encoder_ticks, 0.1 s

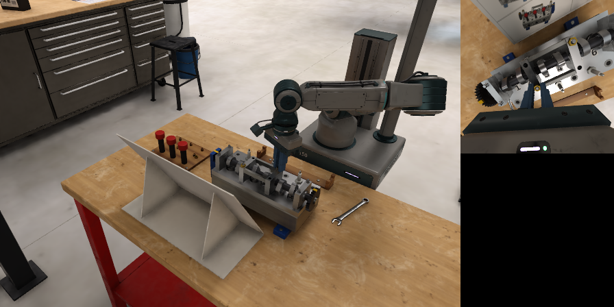R joints -62 63 -100 115 61 87 145, 482 7 171, 1 -1 -100, -34 -94 0, 12. Torso joints 502. Base. Camera 1189 403 783, -63 -52 -58, -64 77 0
1347,2760,906,3354,2743,3036,3694,12,502,0,0,2048

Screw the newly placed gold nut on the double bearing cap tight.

1351,2789,885,3354,2760,3066,3870,0,503,0,0,2048
